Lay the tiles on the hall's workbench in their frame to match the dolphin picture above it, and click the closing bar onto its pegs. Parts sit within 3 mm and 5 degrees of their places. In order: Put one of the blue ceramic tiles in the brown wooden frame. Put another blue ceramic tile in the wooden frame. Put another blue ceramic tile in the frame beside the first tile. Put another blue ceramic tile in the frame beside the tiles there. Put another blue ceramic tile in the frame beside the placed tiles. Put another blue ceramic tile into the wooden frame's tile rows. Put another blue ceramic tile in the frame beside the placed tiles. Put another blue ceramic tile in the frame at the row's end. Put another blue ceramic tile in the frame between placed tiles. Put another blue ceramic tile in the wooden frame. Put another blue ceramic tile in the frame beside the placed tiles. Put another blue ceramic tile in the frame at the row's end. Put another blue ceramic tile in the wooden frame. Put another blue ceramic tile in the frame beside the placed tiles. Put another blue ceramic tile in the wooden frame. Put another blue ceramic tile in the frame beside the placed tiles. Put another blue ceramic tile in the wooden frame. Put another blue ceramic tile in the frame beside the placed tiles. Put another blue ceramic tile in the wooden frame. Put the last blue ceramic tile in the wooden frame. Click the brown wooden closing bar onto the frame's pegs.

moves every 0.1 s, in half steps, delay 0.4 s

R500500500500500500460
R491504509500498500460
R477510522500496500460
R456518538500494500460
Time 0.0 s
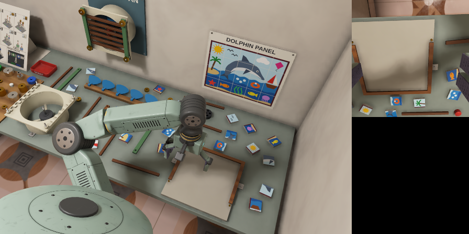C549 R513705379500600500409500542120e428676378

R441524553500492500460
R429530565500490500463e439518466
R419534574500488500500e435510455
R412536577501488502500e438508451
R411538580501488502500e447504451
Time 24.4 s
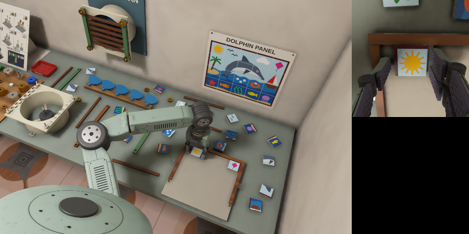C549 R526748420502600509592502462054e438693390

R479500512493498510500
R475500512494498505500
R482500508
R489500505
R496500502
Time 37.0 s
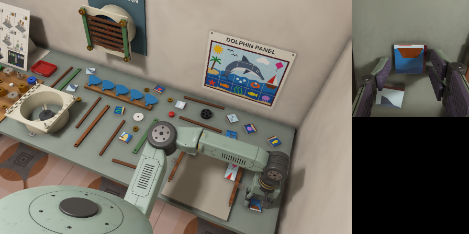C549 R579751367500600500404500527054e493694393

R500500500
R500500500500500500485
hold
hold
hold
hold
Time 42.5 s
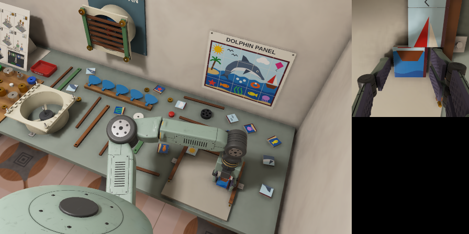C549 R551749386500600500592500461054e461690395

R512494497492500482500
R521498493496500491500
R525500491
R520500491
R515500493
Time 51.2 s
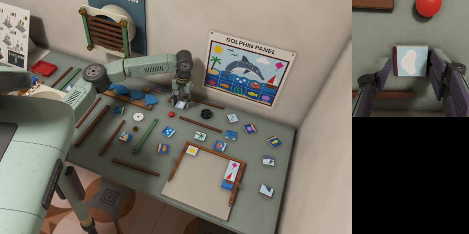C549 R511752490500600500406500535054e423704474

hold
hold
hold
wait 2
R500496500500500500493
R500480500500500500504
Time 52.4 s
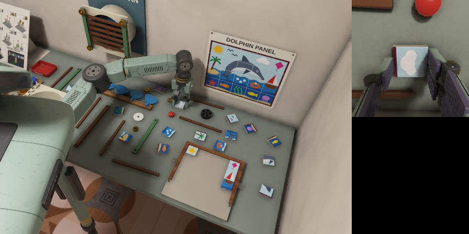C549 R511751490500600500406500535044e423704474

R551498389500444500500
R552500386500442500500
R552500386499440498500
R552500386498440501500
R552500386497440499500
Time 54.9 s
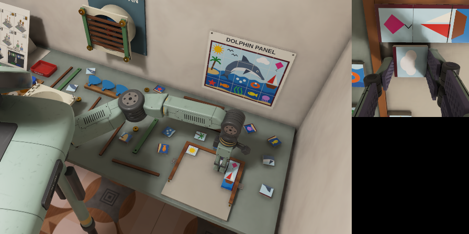C549 R550748406500600500462500408044e465698432

hold
R500500500499500498510
hold
R500500500500500500500
hold
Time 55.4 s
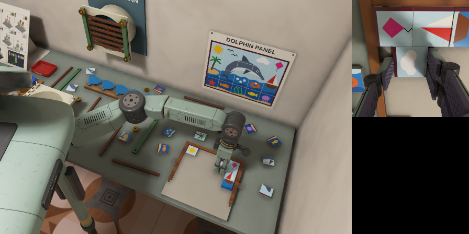C549 R551749405500600500461500408044e465699431

R500498500502500499500
R500494500515500493500
R500490500526500490500
R502490504525500491500
R507494515515500493500
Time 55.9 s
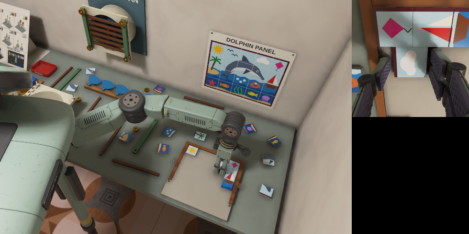C549 R551749405500600500461500408054e465699432

R511500524
R511500524
R507500516
R505500511
hold
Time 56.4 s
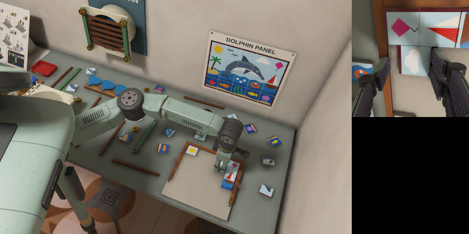C549 R552748407507599516462517409054e464695431

hold
hold
R498480496
R491460500
R469456523499506503500
R441470553497512503500
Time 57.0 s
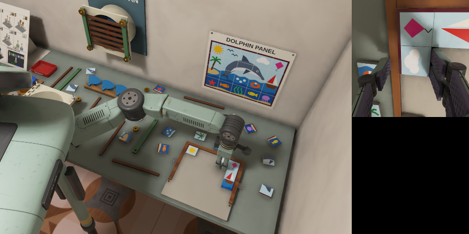C549 R553748410507599516462517409054e465695431

R420486576494514505500
R406494582492516506500e417498608
R394500581490516507500
R391502578488516508500
R387502575488514508500
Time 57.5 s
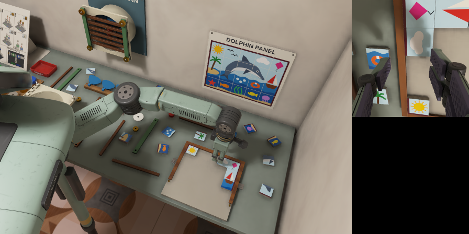C549 R547740415506599515458516411054e459691438

R388502568488514508500
R383502566490514507500
R384500564492514506500
R380500565495514504500
R379500563497514503500
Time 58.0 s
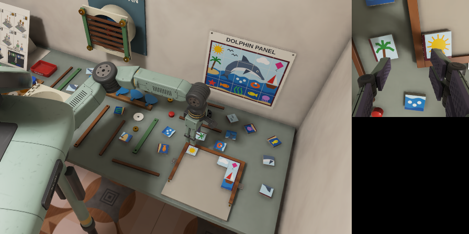C549 R521740435504600506446507416054e436691463

R380502561499514503500
R382502560499514503500e385520522
R380500559499514503500e375510511
R380500559499514503500e370488495
R381500556499514503500e371492486
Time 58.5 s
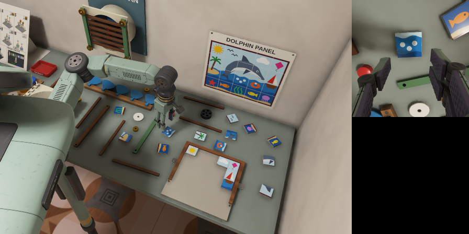C549 R491740452501600500436501423054e405693478

R380500559501514502500
R380502559501514502500e374500469
R380500559499514503500e381494460
R378500560499514503500e386498453
R382500560500514500500e396492444
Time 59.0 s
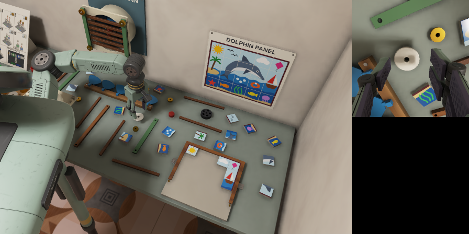C549 R461740466501600500427501432054e372694479

R385502561501514502500e408492443
R384500564501516502500e416508446
R389500566500516500500e429500445
R391500569500516500500e440492446
R391500574501518502500e452502456
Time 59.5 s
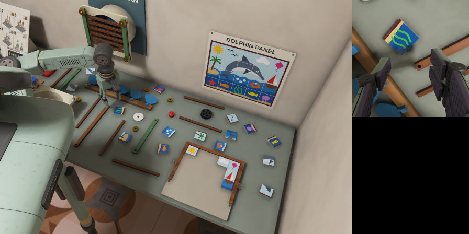C549 R430740482501600500419501442054e342694468

R393500579501518502500
R404502588498520501500e482496480
R414500596500524500500e499486494
R438498610499526498500e523496522
R467500620498528495500
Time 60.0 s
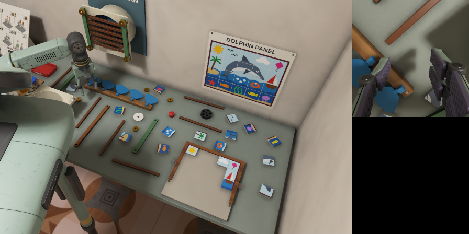C549 R401740499501600500411501454054e324695455

R507502626495528494500
R544504616498526495500
R564510592499520498500
R564520568502516499500
R545530537
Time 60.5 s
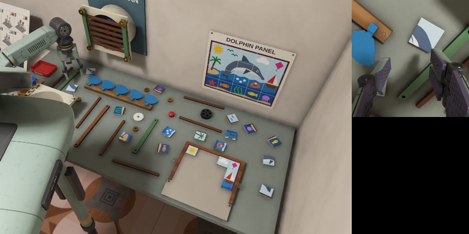C549 R382740525503600497404502474054e325696457

R523534512
R509524500
hold
hold
hold
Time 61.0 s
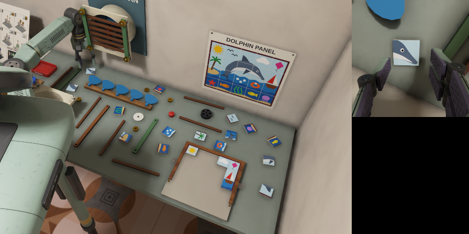C549 R393743546506600494401505490054e346699472

hold
hold
hold
R503500501
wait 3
R501516497
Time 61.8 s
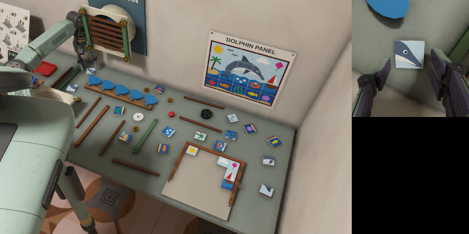C549 R394746546505600495401505490054e346701472

R503530497
R501532497
R499518498
R499508498
hold
hold
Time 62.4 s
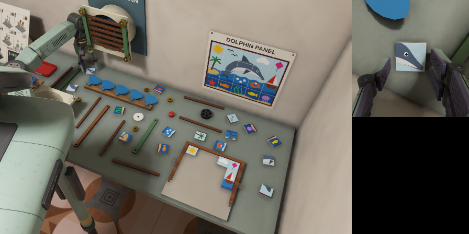C549 R395749546505600495401505490054e345702472

hold
R500500500500500500485
hold
hold
hold
hold
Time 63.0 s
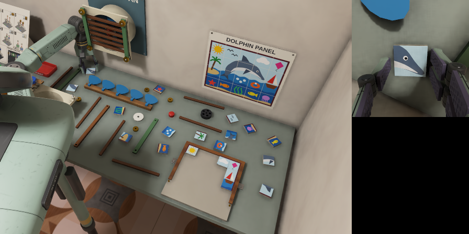C549 R395752545505600495401505490054e345703472

hold
R500500500500500500493
R500500500500500500504
R501488502
R499468503
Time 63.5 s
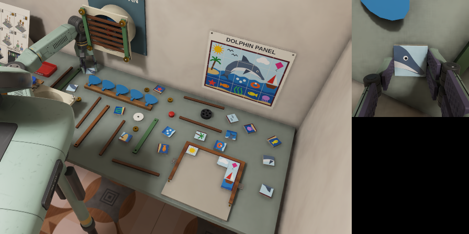C549 R395752545505600495401505490044e345703472

R484448499500490500500
R460436490499470503500
R442444474499444503500
R437464449499420507500
R455482424500404509500
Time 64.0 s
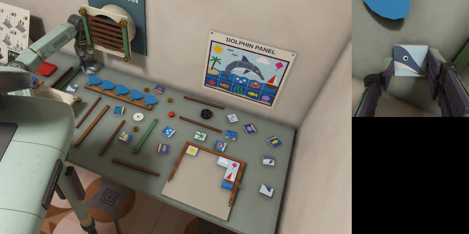C549 R395749546505600495401505490044e345702472

R487488403501400508500
R521490392501404506500
R546490389500412504500
R563490388499418503500
R573488390498426501500e493464475
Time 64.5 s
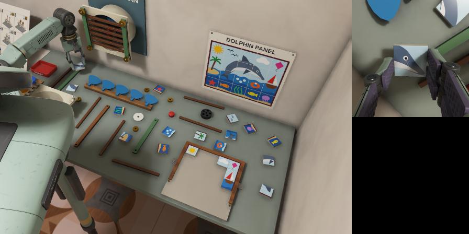C549 R382738536503600498420501440044e333694462

R579486394499432498500e502478490
R582484401499438498500e511490506
R586492404497440499500e519496518
R589506405497442499500e528510533
R590516404500442500500e538502535
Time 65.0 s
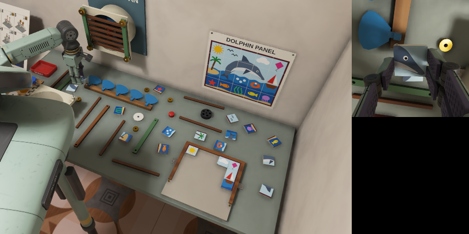C549 R394735508499600501485501401044e325684450

R590514409502444499500e548502542
R592510408502444499500e563506553
R595508409503444501500e578500557
R596510411503442501500e594498556
R596508411504442500500e607502557
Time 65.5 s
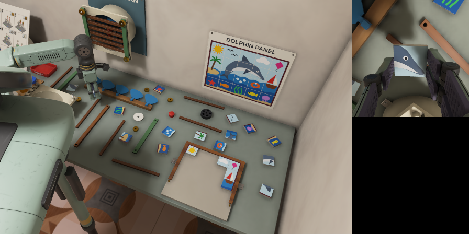C549 R415735483499600501538501408044e330683455

R596508411505440498500e620512556
R596508412505438498500e629498542
R589508420504440498500e628498530
R580508429504446498500e616496518
R566508442503452497500e598508513
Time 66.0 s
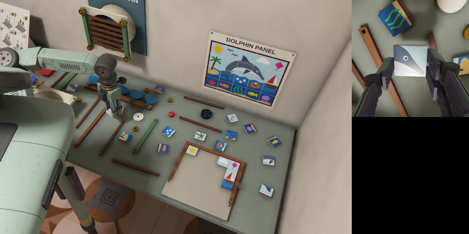C549 R439737460497600504578505438044e351682469

R550508455503460497500e575506506
R534506469501472497500
hold
hold
hold
